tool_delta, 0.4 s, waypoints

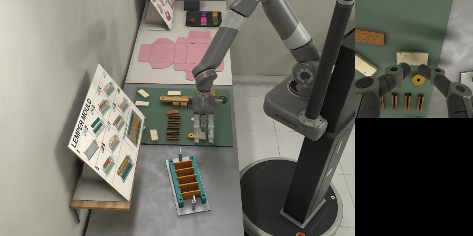R 93 1192 1245, 0 100 -3, -2 -3 -100, 10, tips 0 -18 176, 30 121 160, 0 16 178, -30 122 159. Base. Camera 1269, -1 68 74, 100 2 0

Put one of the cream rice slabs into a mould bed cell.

R500500502500500500504t500496500i500504496m500503500r500503497 B500500500
